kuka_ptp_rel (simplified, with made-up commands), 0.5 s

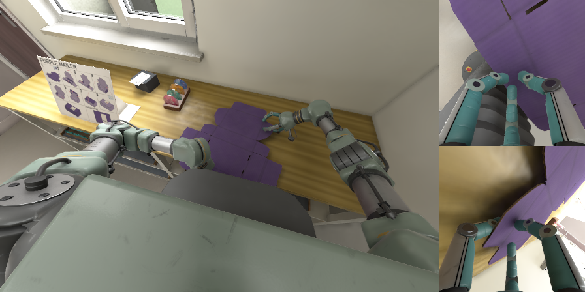R joints 57 18 -56 36 124 -84 -65, 621 -98 39, 1 70 -71, 1 71 70, 36, tips 0 -22 147, 12 7 146, -37 21 146. L joints 47 39 -86 135 83 -117 -59, 300 137 33, 10 -2 -100, 98 -19 10, 16, tips 0 20 149, 12 -7 146, -12 -7 147. Torso joints 421. Base. Head 15 59. Camera 92 18 660, 49 13 -86, 26 -97 0

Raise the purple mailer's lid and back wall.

R: PTP_REL {A1 -0.01, A2 -0.03, A3 0.02, A4 -0.09, A5 0.00, A6 0.00, A7 -0.08}
L: PTP_REL {A1 -8.55, A2 4.13, A3 2.66, A4 4.32, A5 -26.30, A6 5.47, A7 -6.14}
L: GRIP(13.0)
L: SET_thumb({thumb_x 0.0, thumb_y -1.6, thumb_z -1.0})
